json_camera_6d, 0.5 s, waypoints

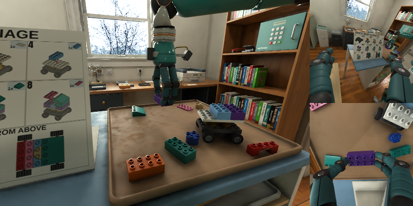R 21 -20 413, -2 95 31, 32 29 -90, 58, tips 0 -38 145, 12 37 146, -12 38 146. L -543 -54 -222, 14 -10 98, 97 -18 -16, 126, tips 0 75 145, 12 -74 147, -12 -74 147. Base. Head -45 17. Camera 1081, 0 -96 -29
{"right": {"position": [0.021, -0.020, 0.413], "rotation": [0.947, -0.083, 0.310, 0.321, 0.294, -0.900], "gripper": 0.058, "thumb": [0.000, -0.038, 0.145], "index": [0.012, 0.037, 0.146], "middle": [-0.012, 0.038, 0.146]}, "left": {"position": [-0.543, -0.054, -0.222], "rotation": [-0.195, -0.978, -0.071, 0.970, -0.182, -0.160], "gripper": 0.126, "thumb": [0.000, 0.075, 0.145], "index": [0.012, -0.074, 0.147], "middle": [-0.012, -0.074, 0.147]}, "base": [0.000, 0.000, 0.000], "head": [-0.791, 0.297]}

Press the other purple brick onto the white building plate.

{"right": {"position": [0.110, -0.024, 0.363], "rotation": [1.000, 0.021, -0.011, -0.017, 0.307, -0.951], "gripper": 0.043, "thumb": [0.000, -0.022, 0.142], "index": [0.012, 0.024, 0.144], "middle": [-0.012, 0.025, 0.145]}, "left": {"position": [-0.543, -0.054, -0.223], "rotation": [-0.195, -0.978, -0.070, 0.970, -0.182, -0.160], "gripper": 0.126, "thumb": [0.000, 0.075, 0.145], "index": [0.012, -0.074, 0.147], "middle": [-0.012, -0.074, 0.147]}, "base": [0.000, 0.000, 0.000], "head": [-0.790, 0.297]}
